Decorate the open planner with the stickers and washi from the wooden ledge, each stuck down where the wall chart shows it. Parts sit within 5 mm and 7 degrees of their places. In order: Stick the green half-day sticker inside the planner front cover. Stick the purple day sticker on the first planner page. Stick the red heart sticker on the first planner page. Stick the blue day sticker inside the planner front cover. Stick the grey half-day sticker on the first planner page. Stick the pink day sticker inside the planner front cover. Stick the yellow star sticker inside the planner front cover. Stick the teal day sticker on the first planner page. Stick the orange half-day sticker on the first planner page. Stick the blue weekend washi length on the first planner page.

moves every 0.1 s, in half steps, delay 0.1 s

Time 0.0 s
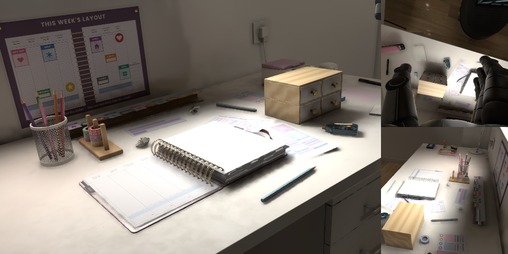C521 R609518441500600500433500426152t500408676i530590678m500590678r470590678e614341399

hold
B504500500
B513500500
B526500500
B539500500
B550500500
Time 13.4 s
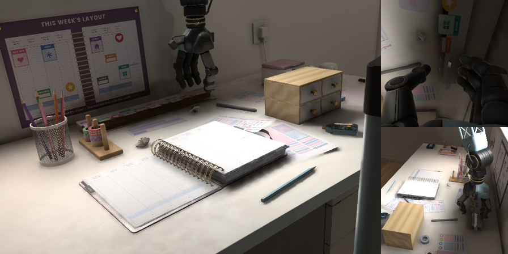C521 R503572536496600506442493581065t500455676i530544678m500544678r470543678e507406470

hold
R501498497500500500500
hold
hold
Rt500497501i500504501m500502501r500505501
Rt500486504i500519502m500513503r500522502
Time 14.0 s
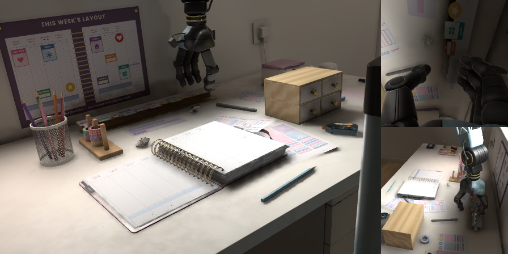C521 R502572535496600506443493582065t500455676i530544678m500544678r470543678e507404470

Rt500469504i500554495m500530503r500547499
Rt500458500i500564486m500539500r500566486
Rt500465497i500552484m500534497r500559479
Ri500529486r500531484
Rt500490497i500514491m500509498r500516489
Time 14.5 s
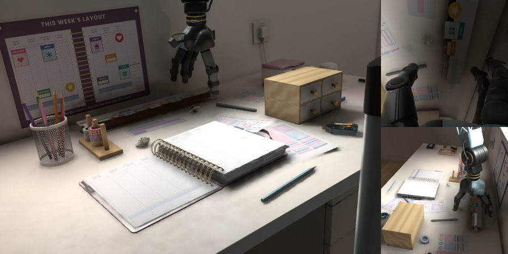C521 R502572535496600506443493582148t500413678i530611667m500585679r470614666e507404470

Ri500511491r500506495
Rr500509492
R498498497t500503499m500496500r500505495
R499496491t500507500m500492500
R498492482t500510500m500490500
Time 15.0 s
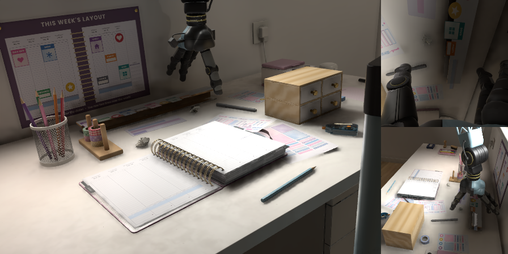C521 R502571534496600506443493582152t500411677i530624657m500586679r470624657e507403470

R497490476t500510499m500490499
R491488470t500509499m500490499
R487488465t500508499m500490499
R482486461t500507500m500489500
R476488458t500507500m500489500
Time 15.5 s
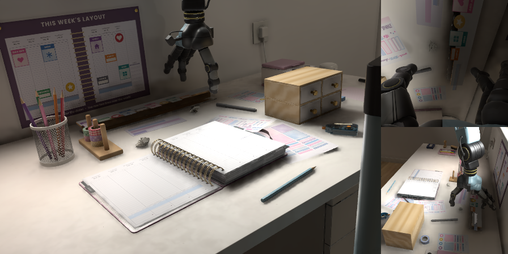C521 R500569527496600506443493582125t500423676i530625657m500572678r470624657e506397468

R471488459t500507500m500489500
R470490460t500507499m500489500
R468490461t500508500m500488501
R464492462t500508500m500488501
R465494463t500509500m500488497
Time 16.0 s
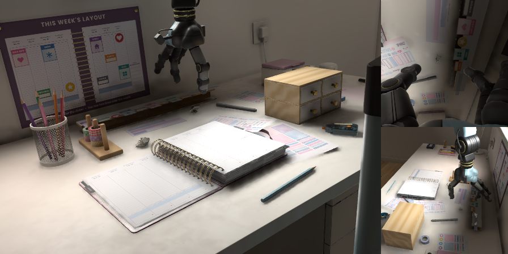C521 R492566517496600506443493582099t500433676i530625657m500555678r470624657e500390466

R461496465t500509500m500488492
R461496465t500509500m500489488
R459496469500502500500t500509500m500490485
R459498469t500509500m500490489
R457500470t500510497m500490493
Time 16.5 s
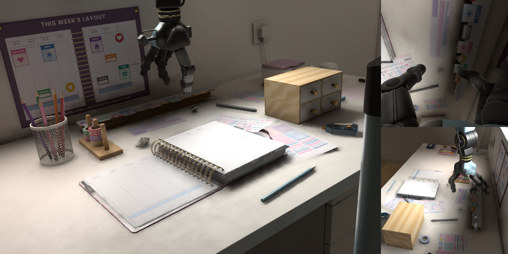C521 R482565508496600506443493582068t500445676i530625657m500536664r470624657e491387462

R457500470t500511492m500490498e455496481
R456500471t500511487m500490499e455498481
R455500474t500511484m500489500
R453502475t500510488m500495500
R454504477t500509493m500495500
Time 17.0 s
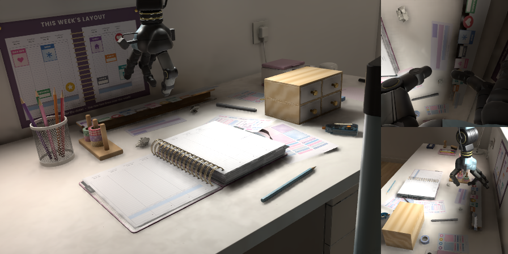C521 R471565500496600506443493582036t500462662i530625657m500521660r470624657e481387457

R452506476t500507498m500497500
R451506479t500506500
R450506482t500505501
R452508483t500507501
R453508485
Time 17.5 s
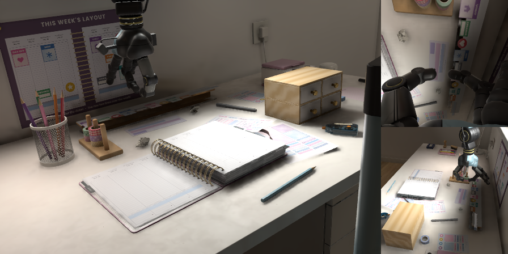C521 R457567494496600506444493582022t500473658i530625657m500518660r470624657e470389452

R452510488t500505500
R451512491t500505500
R451514493t500505500
R452514495500502500500t500502499i500499501m500495498r500499501
R458514498t500501500i500500501m500499500r500501500
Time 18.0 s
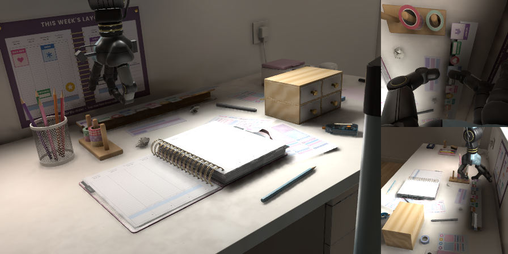C521 R445570492496600506444493582015t500479658i530625657m500518660r470624657e460394447

R463514502t500501499m500498499
R470514505t500501500m500502501
R475512506
R480508506i500502498
R485508502
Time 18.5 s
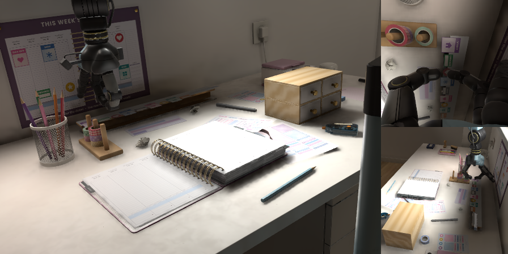C521 R437573493497600506444493583013t500480658i530623659m500516660r470625656e455399444

R489506502
R495504503
hold
hold
hold
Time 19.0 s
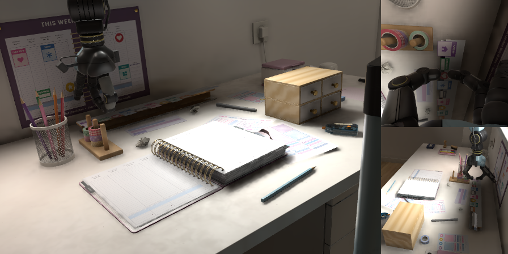C521 R435574493496600506444493583013t500480658i530623659m500517660r470625657e454400443

hold
R502504499
R502512499
R502522499
R502526499
R503528498
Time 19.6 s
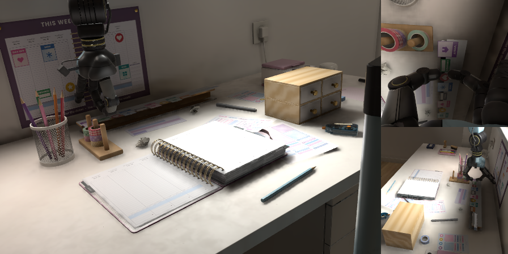C521 R436579493496600506444493583013t500480658i530623659m500517660r470625657e454404444

R503526498
R502518499
R500510500
R500506500
R500510500m500501501
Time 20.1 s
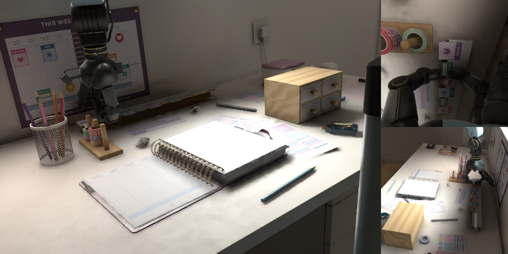C521 R436582493496600506444493583013t500480658i530623659m500516659r470625657e455407445

R501512497
R501512497m500502503
Rm500503504
Rm500503505
Rm500504505
Rm500504506
Rm500505506
R498500497m500505507
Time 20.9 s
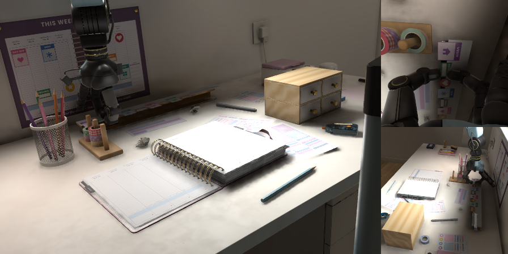C521 R436583494496600507444492583012t500480658i530623659m500515657r470625657e455408445

R493492497m500506507
R492496498
R496504500m500505504
hold
Rm500504503
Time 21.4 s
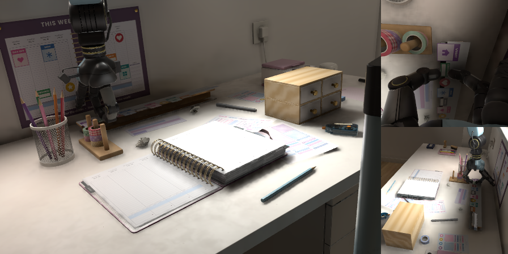C521 R435581493496600506444493583014t500480658i530623659m500518662r470625657e454407444

Rm500504502
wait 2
R499502498
R499498498t500502500i500502498m500499501
Rt500505500m500494499
R498500501m500493498
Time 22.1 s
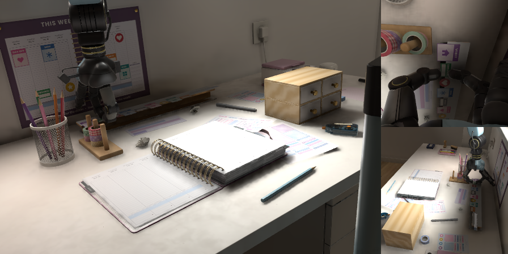C521 R435581493496600506444493583009t500483658i530622659m500515661r470625657e454407444

Rt500504500m500493498
Rt500504500m500494499
Rm500495500
Rt500504500m500496500
Rt500504500
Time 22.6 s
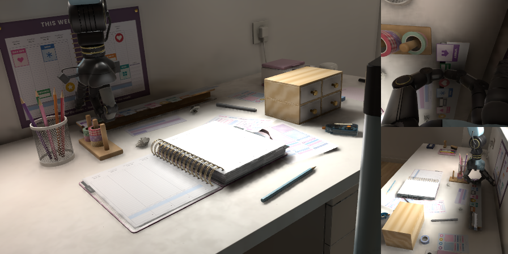C521 R434581493496600506444493583000t500487658i530622659m500508660r470625657e454407444

Rt500504500
R501500502t500501499i500502498m500497498r500498502
Rt500501499i500499501m500495498r500495504
R499502503i500497502r500494505
Rt500501499i500497503r500494505
R498500501497498499500i500497502r500493506
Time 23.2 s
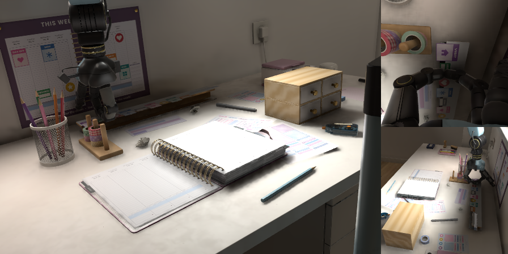C521 R434581494496600506444493583000t500488658i530620662m500507660r470620661e454407444

R498500501493498497500i500495504r500493505
R498500501492500495500m500497498r500496503
R498498501494500494500i500495503r500500499
Rt500501499i500498502r500498501
Ri500498501r500497502
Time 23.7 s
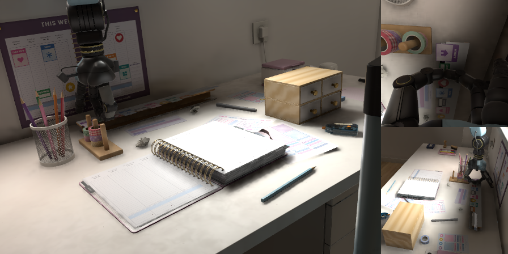C521 R434581494500600501443499582000t500487658i530613666m500507660r470614665e452409442

R501498502i500497501m500498498
R500494500i500502498
R500488500
R500484500t500501499
R500478500
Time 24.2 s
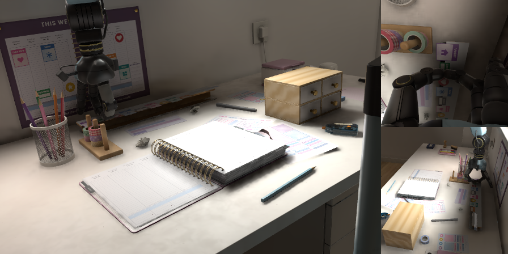C521 R434579494500600501443499582000t500487658i530610669m500507660r470611668e452407442

R500476500
R500484500
R500494500i500505496m500498499
hold
hold
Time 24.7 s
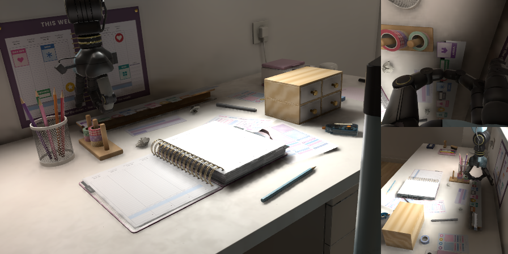C521 R434576494500600501443499582000t500487657i530612668m500507660r470611668e452404442

R502504499501500502500
R502510496505500504500i500505496
R502512496508502505500t500499500i500509493m500501500r500503498
R502510496508502505500t500495500i500508493m500507500r500509493
R502506499t500492500i500507495m500511500r500513490
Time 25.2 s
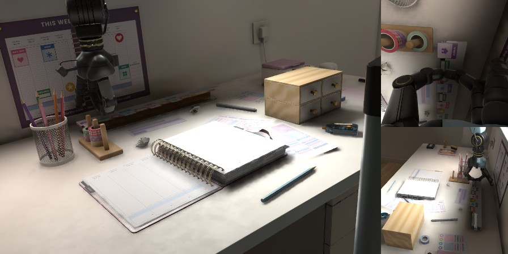C521 R434578493497600505444495583000t500487658i530615666m500508660r470612667e454404443

Ri500505496r500511491
Rt500496500i500505496
Ri500506495
Ri500505495
Rt500501500m500499500
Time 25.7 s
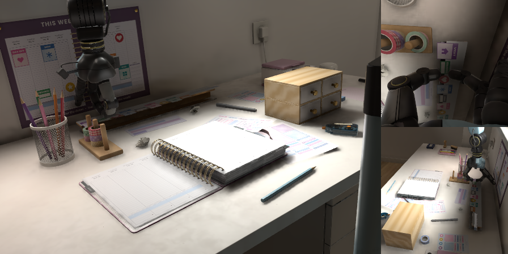C521 R435578493496600506444493583015t500480657i530622659m500518660r470624657e454404444

Ri500503497
Ri500503497
R500502500i500503497
R500512500i500503497
R501520497
R501520497i500503497
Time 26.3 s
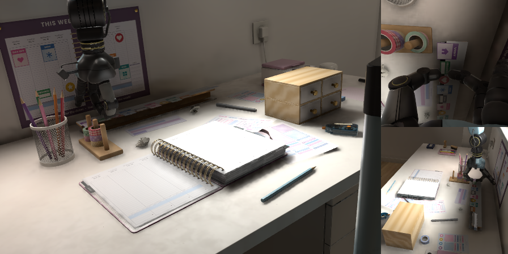C521 R435580493497600506444493583013t500481657i530620661m500517660r470624657e454406444

R500514500
hold
Ri500503497
Ri500503497m500501501
Ri500503497m500501502
Rt500501500i500507494m500500501
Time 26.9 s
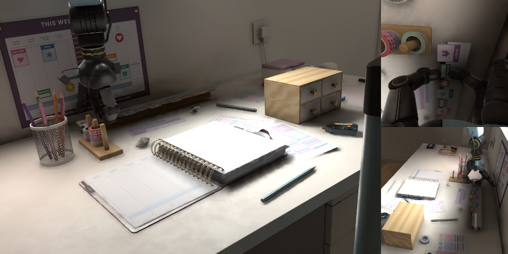C521 R435582493496600506444493583012t500481657i530617664m500517659r470624657e454408444

Rt500505500i500508493m500496501
R500502500
Rm500496501
Rt500499500m500496501
Rm500496501
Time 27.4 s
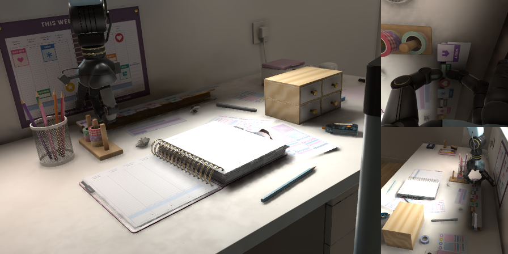C521 R435582493496600506444493583005t500484658i530621660m500512659r470624657e454408444

Rm500496500
Rm500496500
Rt500501500m500499500
Rt500502499i500500499m500498499r500495505
Ri500497502r500493506
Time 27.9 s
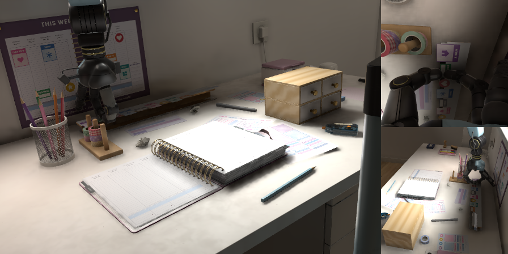C521 R435582493496600506444493583002t500483657i530621660m500508659r470624657e454408444

Rt500503499i500496504m500498499r500493506
R498502501i500497502r500493505
Rr500498502
Ri500498502
R498500504497500499500t500502500i500495504r500502498
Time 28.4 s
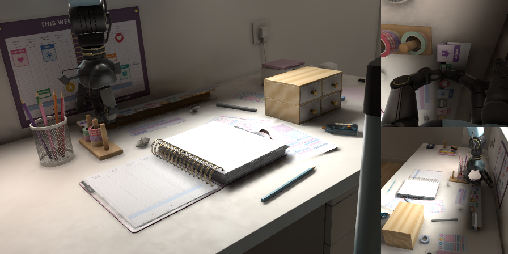C521 R435582493497600506444493583000t500485657i530614665m500507658r470612668e454408444

R498500504493500497500i500494504
R498500504492500495500i500498501
R498500504495500496500i500501499m500499500e484510486
R498500501496500498500t500502500i500499500
Ri500497502
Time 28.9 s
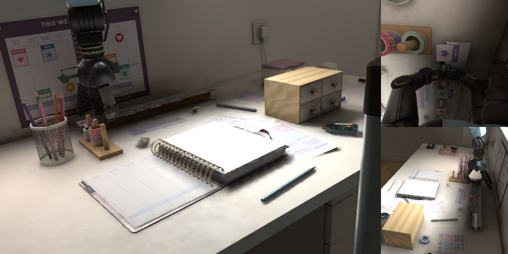C521 R434582493499600501444499583000t500486657i530611668m500507658r470608670e452410442

R501498502
R501496502i500496502m500498500
R500490500i500498501
R500484500i500498501
R500478500t500502499
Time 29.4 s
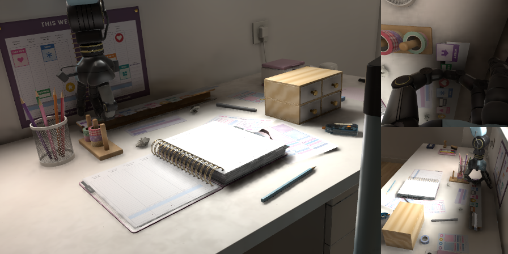C521 R434580494499600500444499583000t500486657i530606671m500507659r470608670e452408442

R500476500m500498499
R500482500
hold
R500500500
hold
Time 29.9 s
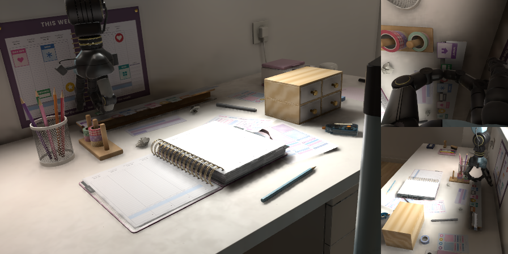C521 R434577494499600500444499583000t500486657i530606671m500507659r470608670e452405442

R501498497
R506484484
R515470467
R526460443
R533460422503498501500
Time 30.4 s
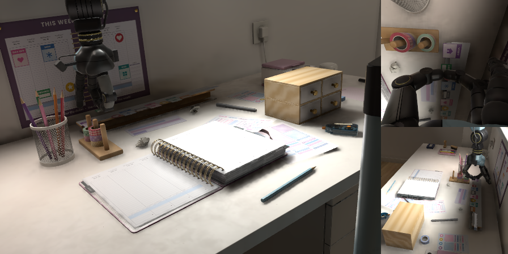C521 R438570485499600501444498583000t500486657i530606671m500507659r470608670e453397441

R538464407
R544470401
R545478400500500500500
R544486398
R543492397500498500500
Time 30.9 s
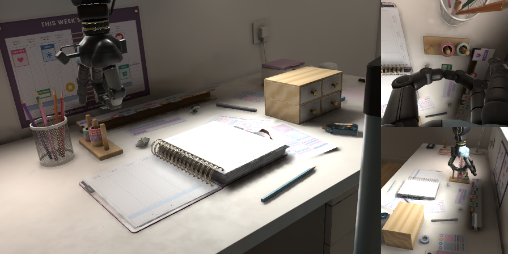C521 R448564461498600503443496582000t500486657i530606671m500507659r470608670e459381442

R544496398
R546502397501498502500r500506496
R546508397
R543514397e532526532
R543518397500500500500e528538532
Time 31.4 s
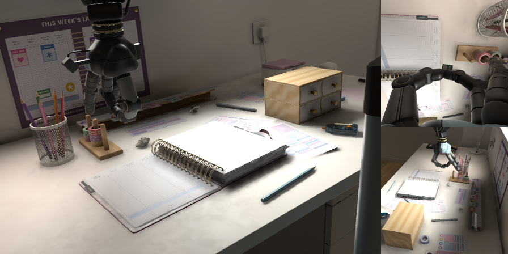C521 R460565434497600505442494581000t500486657i530606671m500507659r470613667e468382448

R543524399501500502500e522552531
R544530401e517566530
R543538404501498502500t500501500i500501499m500499500r500501499
R541544408i500503498r500502498
R534552416501498502500i500504498
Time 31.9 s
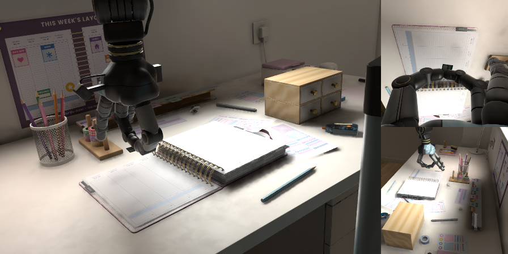C521 R472575407496600506441492581000t500486658i530607670m500507659r470612668e471400455

R529554430i500503498r500504497
R523548450t500502499i500502499m500498499
R516538469i500501499
R506522484
hold
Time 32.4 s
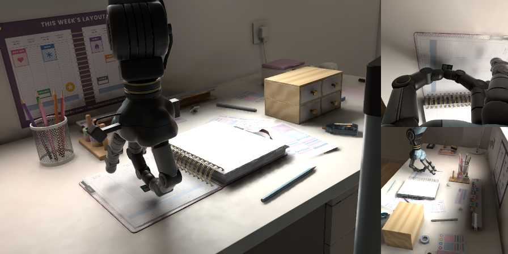C521 R476584397495600506441492580000t500486658i530610668m500507659r470615666e469419456

hold
hold
hold
R497504499500494500500
R493510497502490499500e490508495
R491512496502488499500e486508493
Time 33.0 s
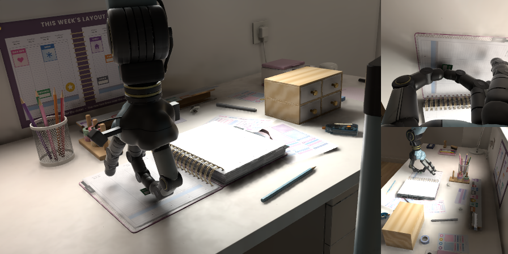C521 R475585397495600507438492578000t500487658i530610668m500507659r470615665e468420455

R492510495500488500500r500502498e483510492
R494508499t500501500i500504497m500500499r500504497e488506496
R497508499t500499500i500510493m500503501r500505496e496506498
R497504502i500513491m500505501e500502500
R499504503497500499500i500511492r500505496e495498496
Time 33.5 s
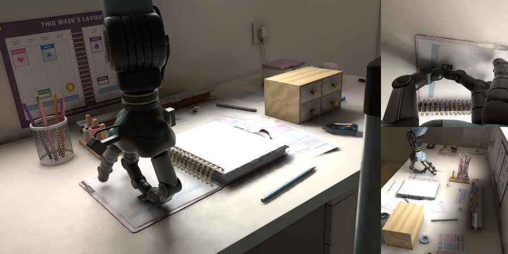C521 R474588396495600506434492575000t500486658i530619662m500509660r470618663e466421453

R499502503494500494500i500506495r500505495e488486493
R497502502489500490500r500505495
R497500502490500492500r500505496
hold
hold
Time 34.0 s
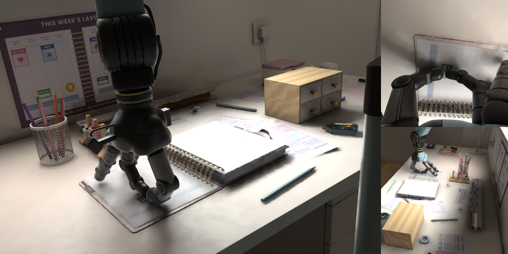C521 R474588397500600500434500575002t500486658i530625657m500512660r470624658e463418452

Rr500502498
hold
hold
R502502499499500498500
R502504499
R503506501499500498500
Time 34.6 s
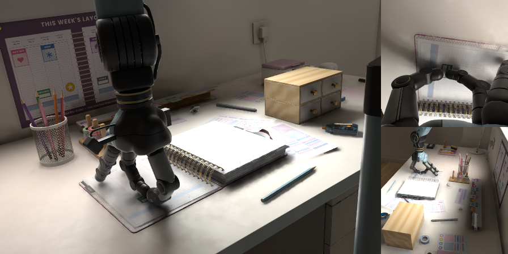C521 R474588396500600500434500575002t500486657i530625657m500512659r470625657e463418451

R503508501t500500501
Rm500501501
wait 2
Rt500494502m500506502
R500504500t500491501m500509502
R502504499t500490501m500510502
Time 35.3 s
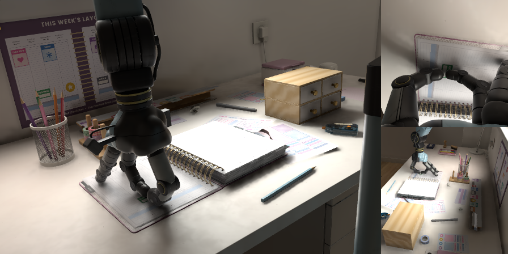C521 R474589396501600499434501575006t500484657i530625657m500514659r470625657e462418451

R505502497t500490502m500510503
R505502497
R503504498t500495502m500506503
R502504499
Rt500500501m500503501
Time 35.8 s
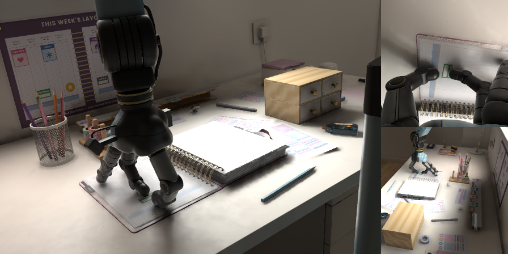C521 R475588396501600499434501575021t500476658i530625657m500521660r470625657e463418451

R502498499t500504499i500498501m500497499r500497502
R502492499501500502500t500507498i500494505m500492497r500493506
R502492499t500508497i500492506m500490496r500493506
Ri500492506r500492506
Rt500498502i500505496m500504503r500505496
